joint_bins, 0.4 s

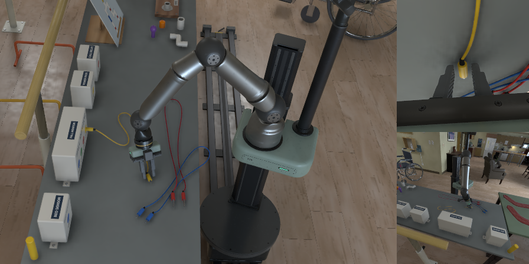R joints 66 39 7 107 30 43 -125, 357 -374 19, 32 28 -91, -65 76 0, 26. Torso joints 500. Base. Camera 1485 14 1523, -68 -13 -72, -29 95 10

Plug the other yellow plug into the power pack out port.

128 128 128 128 129 127 128 1 128 128 128 128
